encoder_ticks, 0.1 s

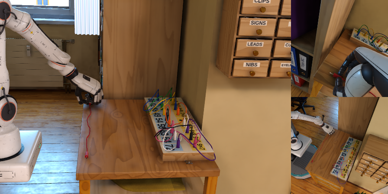R joints -57 -2 134 -66 34 99, 387 380 779, -1 21 -98, 100 1 0, 0, tips 24 53 155, 26 80 157, 9 62 105, -14 57 93, -30 55 84. Torso joints 332. Base. Camera 454 -1250 1438, 12 93 -35, 99 -11 5
1397,2031,3569,1301,2431,3169,0,24,53,155,26,80,157,9,62,105,-14,57,93,-30,55,84,332,0,0,2048

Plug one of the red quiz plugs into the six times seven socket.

1398,2033,3569,1299,2429,3172,0,25,62,150,28,70,152,9,61,99,-14,57,90,-29,56,80,332,0,0,2048
